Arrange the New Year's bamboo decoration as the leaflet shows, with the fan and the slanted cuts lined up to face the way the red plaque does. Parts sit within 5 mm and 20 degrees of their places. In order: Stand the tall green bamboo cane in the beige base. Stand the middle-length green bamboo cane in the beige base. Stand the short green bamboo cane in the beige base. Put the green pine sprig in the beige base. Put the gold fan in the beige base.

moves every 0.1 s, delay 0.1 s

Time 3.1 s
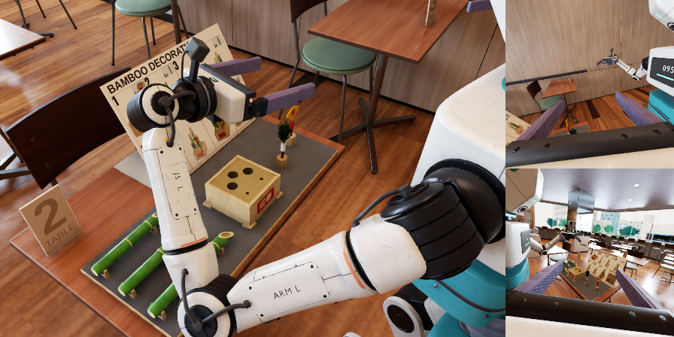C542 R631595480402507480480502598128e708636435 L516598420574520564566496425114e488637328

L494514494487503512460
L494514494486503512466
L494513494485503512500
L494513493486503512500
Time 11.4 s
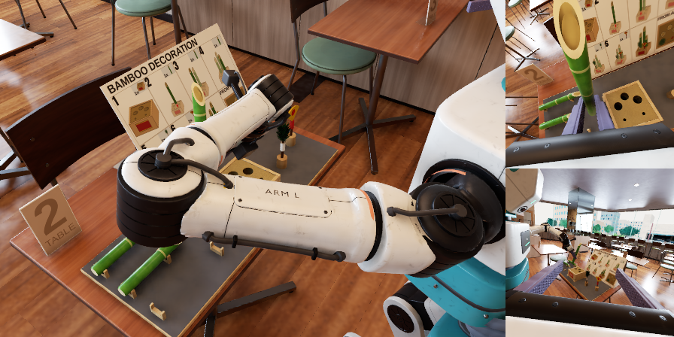C542 R631595480402507480480502598128e708636435 L476648415449581530568516572023e478580329

L512501516513490502500
L510501515511491502500
L509501513508494502500
L508502511504497501500
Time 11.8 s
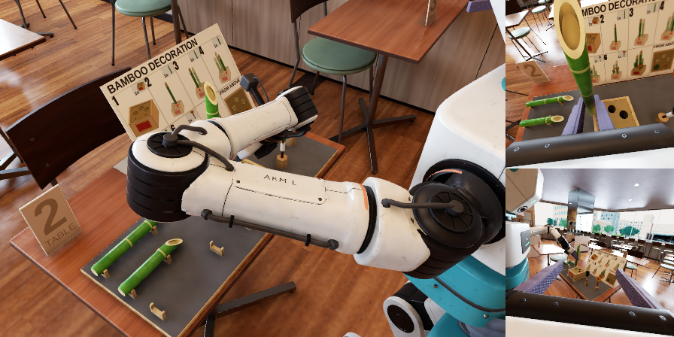C542 R631595480402507480480502598128e708636435 L481649423441572536555503583023e478583339

L505501507
L503501504501500500500
hold
hold
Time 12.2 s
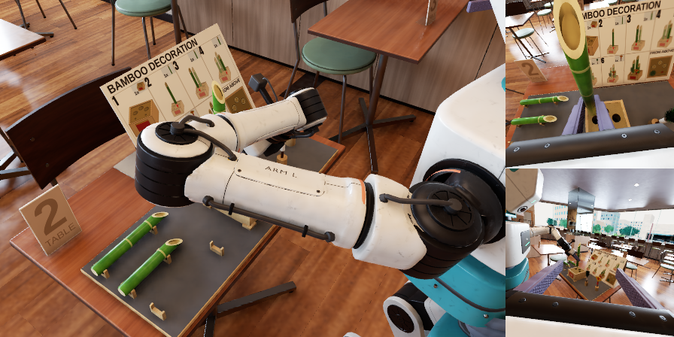C542 R631595481402507480480502598128e708636435 L483649426439570538553500585023e478584344

hold
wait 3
L505500508e505496514
L509501516
L510503518
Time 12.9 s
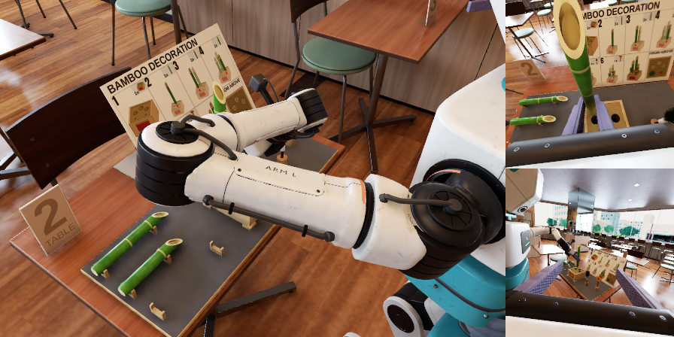C542 R630595480402507480480502598128e708636435 L484650427439569538553500585023e479583346

L509504515
L506506511500501500500
L504508506
L501508502
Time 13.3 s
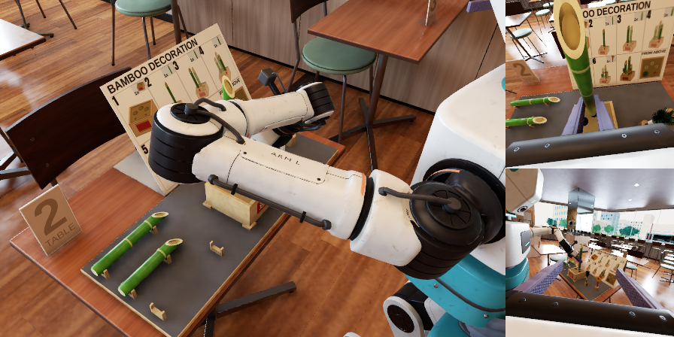C542 R631595481402507480480502598128e708636435 L487651434439570538553500585023e481584354

L500507500
L500507500
L500507500
hold
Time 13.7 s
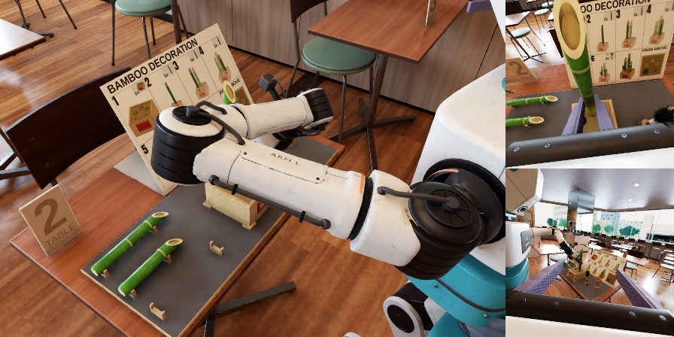C542 R631595480402507480480502598128e708636435 L488655435439570538553500585023e481586355

hold
hold
L500508500
L500517500
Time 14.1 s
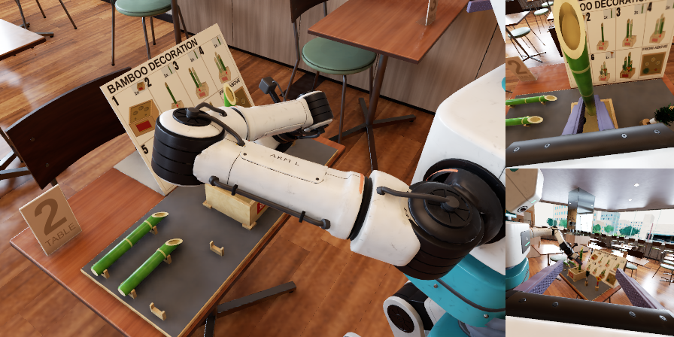C542 R631595481402507480480502598128e708636435 L488656435439570538553500585023e481586355

L500521500e501509505
L500519500e502508506
L500514500
L500510500500500500514
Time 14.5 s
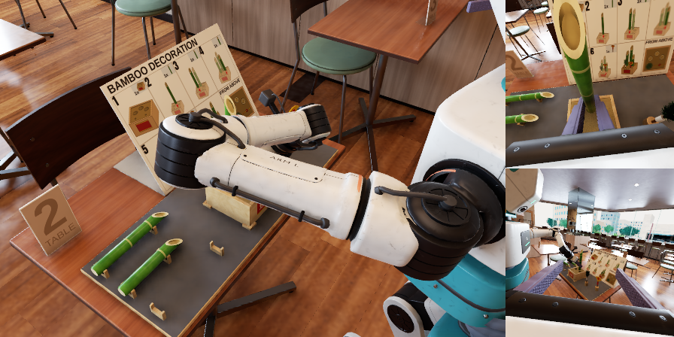C542 R631595481402507480480502598128e708636435 L488664435439570538553500585023e481590357

L500505500500500500512
hold
hold
hold
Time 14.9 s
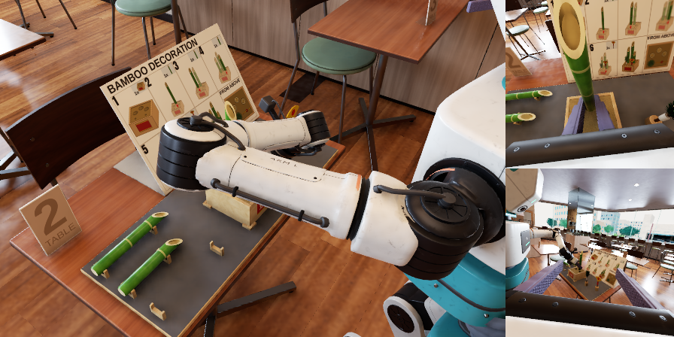C542 R631595481402507480480502598128e708635435 L488666435439570538553501585026e481591358

hold
hold
hold
hold
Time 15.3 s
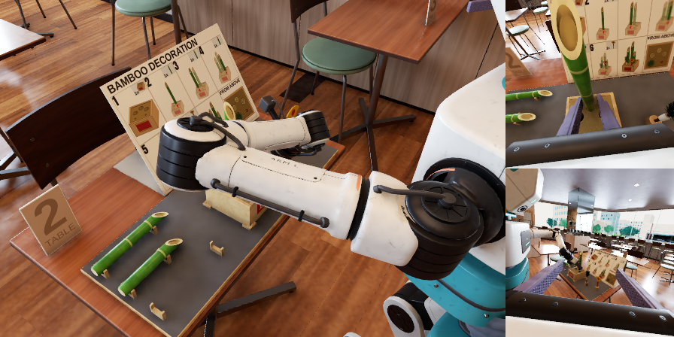C542 R631595480402507480480502598128e708635435 L488666435439570538553500585035e481591358

hold
hold
hold
hold
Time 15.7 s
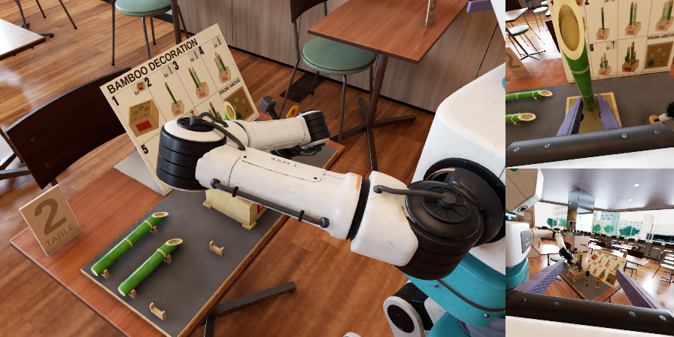C542 R631595481402507480480502598128e708635435 L488666435439570538553500585035e481591358

L509499494
L516497487
L513494481497502499500
L503493478494505498505
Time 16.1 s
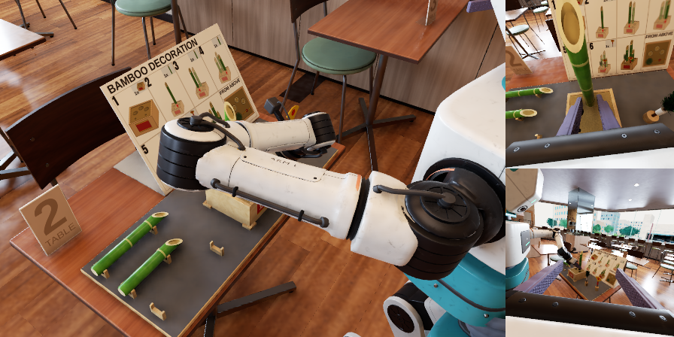C542 R631595481402507480480502598128e708635435 L491666432439570538554500584035e481592358

L494494479490508497500
L487495483487510497500e495483473
L484496486486511497500
L482496486485511496500
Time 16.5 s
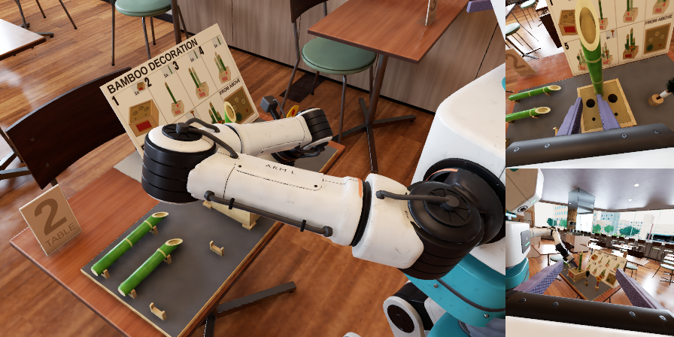C542 R631595480402507480480502598128e708636435 L490663423446577535563509577035e479586347

L480496486485511496500
L479496488486511496500
L479497488486511496500
L479497488486511497500
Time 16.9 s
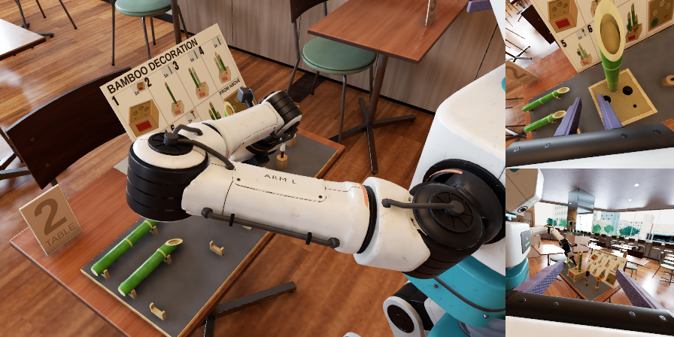C542 R631595480402507480480502598128e708636435 L481661417456586525576520562040e478582337

L478497489486511497500
L477498489485511496500
L477498489485511496500
L478498489486511497500e502493505
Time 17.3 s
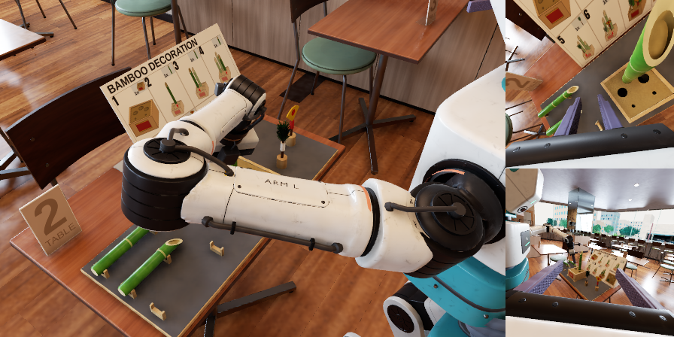C542 R631595480402507480480502598128e708636435 L472660412465593512586527544040e478581333

L478498489486512497500e502494508
L478499490486512497500
L478500489485511497500
L478500489485511497500
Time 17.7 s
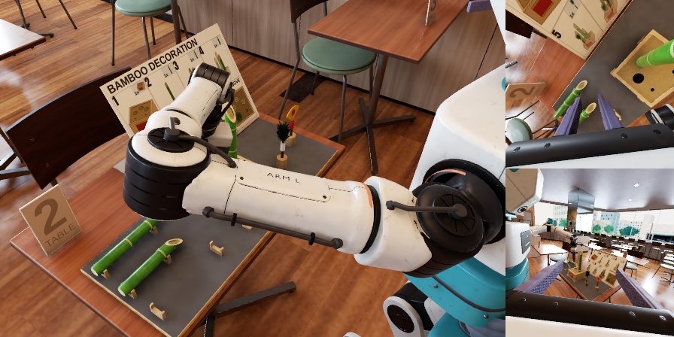C542 R631595480402507480480502598128e708636435 L462659407471596498593529522040e478579336

L479500490486511497500
L479501490486511497500
L479502490486511497500
L480502490486511496500
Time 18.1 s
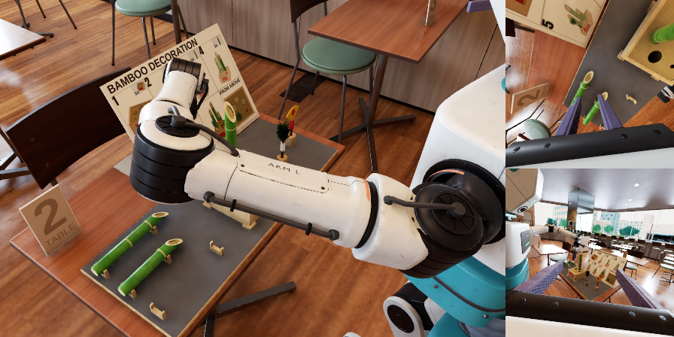C542 R631595480402507480480502598128e708636435 L453660403475595481597526500040e479579342

L481502489486512497500
L481503490486512497500
L482504490485511497500
L483505490485511497500
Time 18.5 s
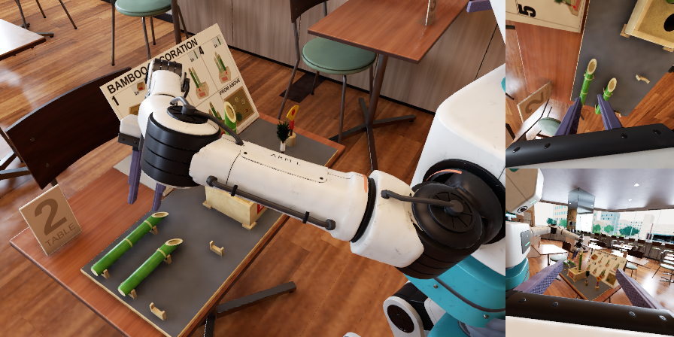C542 R631595480402507480480502598128e708636435 L444661398476591466596517478040e480582351

L484506490486511497500
L485507490486511497500
L487509491486511497500
L490511492487511497500
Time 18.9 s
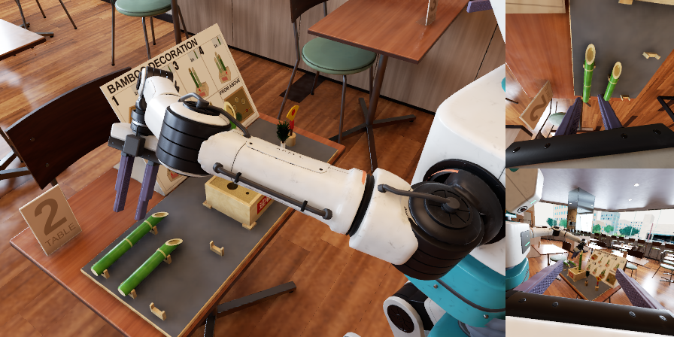C542 R631595480402507480480502598128e708636435 L437663393474583451592505460040e483586360

L492511493488510497500
L494511495490509498500
L497510497492507499500
L499509498494504499500
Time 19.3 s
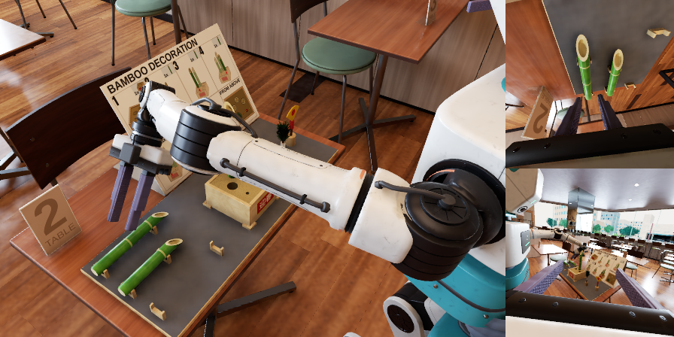C542 R631595481402507480480502598128e708636435 L434668390470575441585492447040e486593367

L499505500497502499500
L499503500499501500500
L500501500500501500500
hold
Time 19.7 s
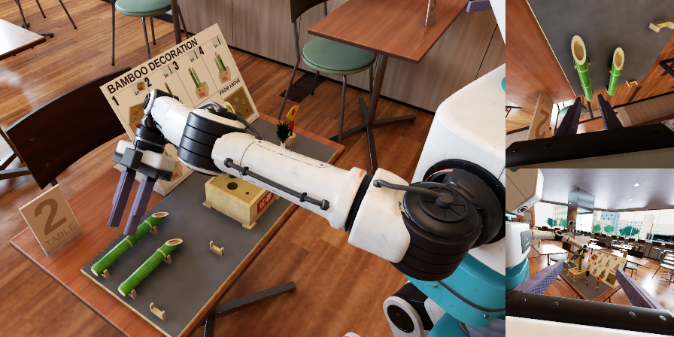C542 R631595481402507480480502598128e708636435 L433671390468571438582488444040e487596370

hold
L499509498499500500500
L498519495499500499500
L498523494499501498500
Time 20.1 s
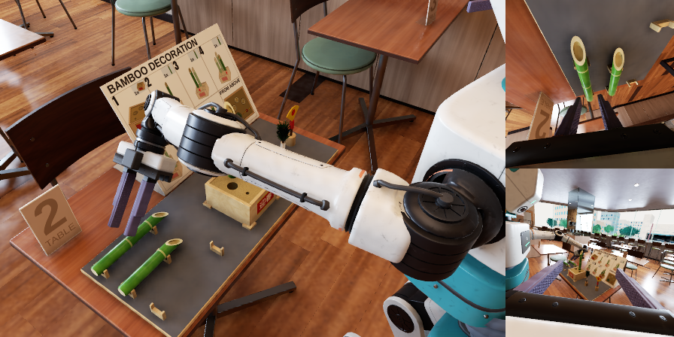C542 R631595480402507480480502598128e708636435 L433672390468571437582487444040e487597370

L498521495
L499517498
L499513500
L499507500500500500500
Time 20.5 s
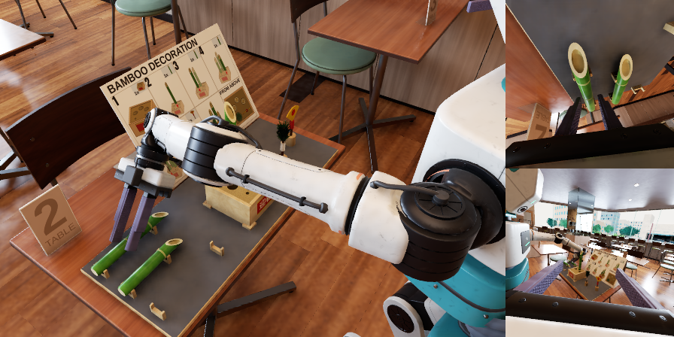C542 R631595480402507480480502598128e708636435 L433681387469571437581485443040e488603371

L500503499
hold
L500500500500500500460
hold
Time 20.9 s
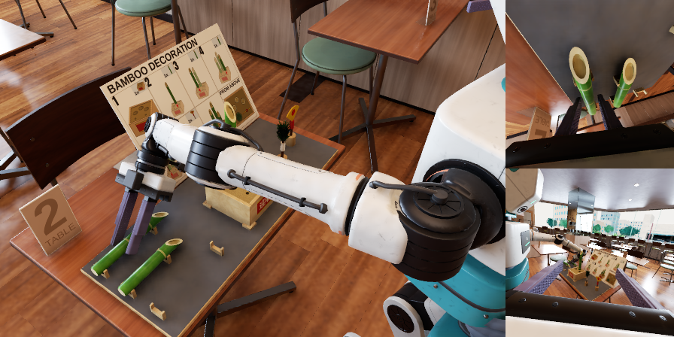C542 R631595480402507480480502598128e708636435 L433683387469571437581485443040e488604371

hold
hold
hold
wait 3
L500488500
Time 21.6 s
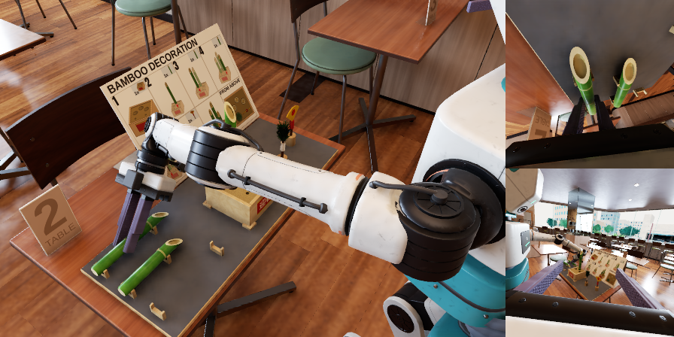C542 R631595481402507480480502598128e708636435 L433683387469571437581485444023e489604371

L500477501501499500500
L502469503505496501500e490480485
L505467505510493501500e488474481
L507468507513490502500e489474478
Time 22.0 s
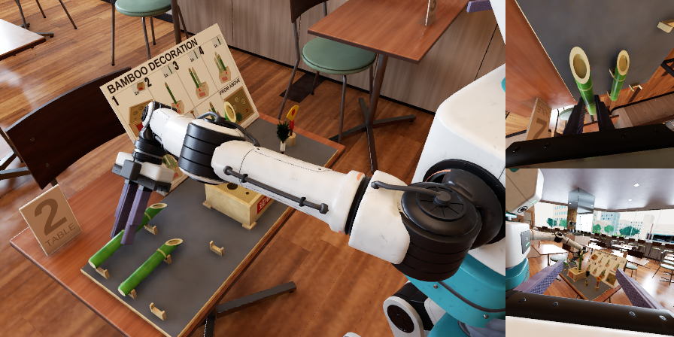C542 R631595481402507480480502598128e708636435 L433675388470573438582488445023e486598368

L509472508514489502500e491477478
L510478509515489502500e492479479
L511480510515489502500e493483478
L512483510515489502500e494486477
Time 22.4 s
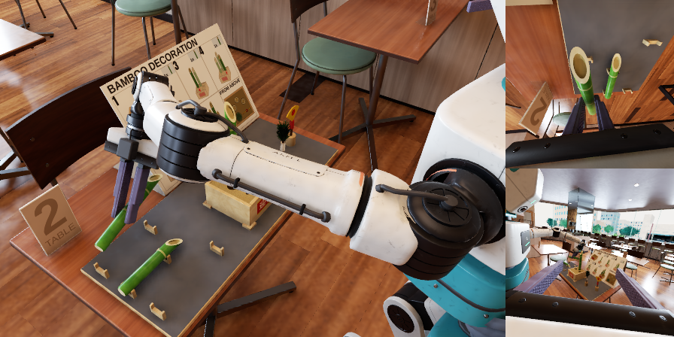C542 R631595481402507480480502598128e708636435 L436663392475584451590501457023e482587358

L512485510515489502500
L513487510515489502500
L514488510515489502500
L515490509515489502500
